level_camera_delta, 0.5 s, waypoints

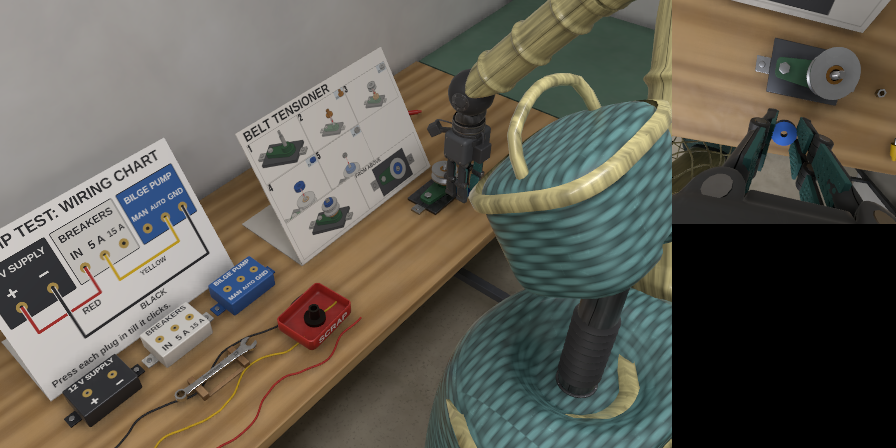R 213 944 1100, 0 100 0, 75 0 66, 27. Base. Camera 1874, -4 69 73, 100 6 0

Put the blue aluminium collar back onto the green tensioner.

R475467576500500500474
